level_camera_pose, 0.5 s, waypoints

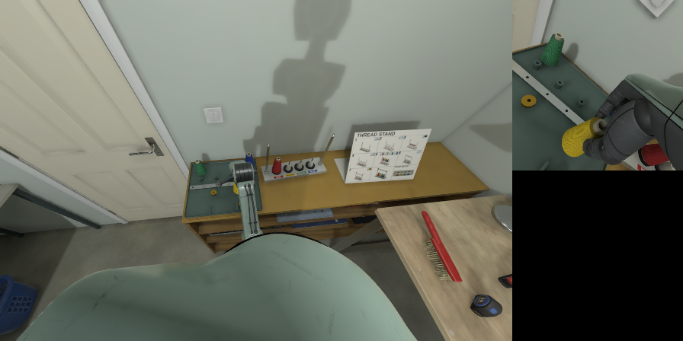R -93 724 468, 0 100 0, -24 0 97, 19, tips 20 29 149, 20 82 150, 9 53 76, -13 51 67. Base. Head 24 54. Camera 865, 0 81 59, 100 0 0
R477681367500600500476500597019t500500500i500500500m500500500r500500500 B500500500 E500500

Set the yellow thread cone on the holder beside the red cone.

R519657380500600500478500598004t502516497i502486497
